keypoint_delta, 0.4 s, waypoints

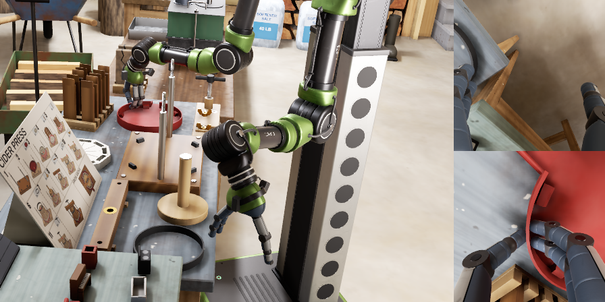R -272 882 2106, -1 100 0, 66 0 -75, 1, tips 0 -10 145, 12 8 146, -12 8 146. L 97 784 1130, 0 100 0, 77 0 -64, 126, tips 0 75 145, 12 -74 147, -12 -74 147. Base. Camera 905, 4 44 90, 100 -8 0

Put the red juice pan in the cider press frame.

R489501511523500476517496483t500518491i500487493m500488494 L500500500 B500500500
